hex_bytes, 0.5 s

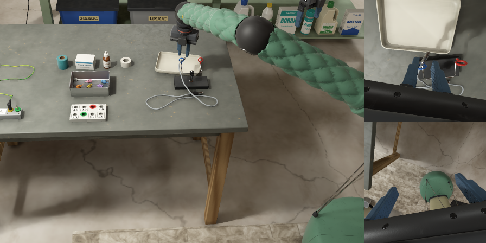R 570 962 1567, 0 100 0, 78 0 63, 110. L 69 1143 1543, 2 100 7, 97 0 -23, 24. Camera 1266, 4 71 70, 100 -6 0

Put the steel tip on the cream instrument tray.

8008008008008008000008197FB9657FA8288BFC90
